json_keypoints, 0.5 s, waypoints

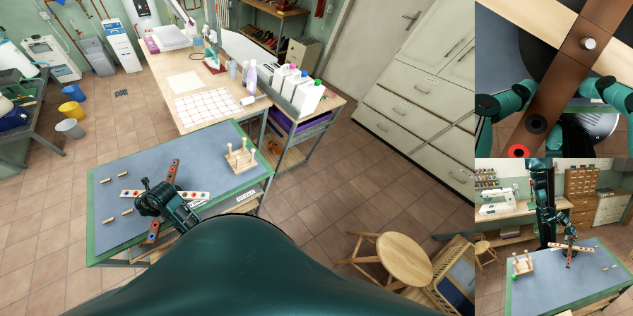R 323 303 79, 12 10 -99, -7 -99 -11, 50, tips 0 -28 158, 31 18 152, -31 18 152. Base. Camera 102 -3 744, 57 -3 -82, -5 -100 0
{"arm": {"points": [308.2, 290.5, 197.1, 325.1, 337.8, 82.6, 320.2, 268.4, 74.6], "thumb": [0.0, -27.9, 157.9], "index": [31.0, 17.9, 152.4], "middle": [-31.3, 18.1, 152.4]}, "base": [0.0, 0.0, 0.000]}

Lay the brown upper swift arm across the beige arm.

{"arm": {"points": [340.6, 260.9, 263.8, 361.6, 315.8, 149.7, 344.0, 226.8, 140.1], "thumb": [0.0, -38.8, 153.5], "index": [40.5, 23.3, 152.5], "middle": [-41.4, 23.8, 152.5]}, "base": [0.3, 0.0, 0.001]}
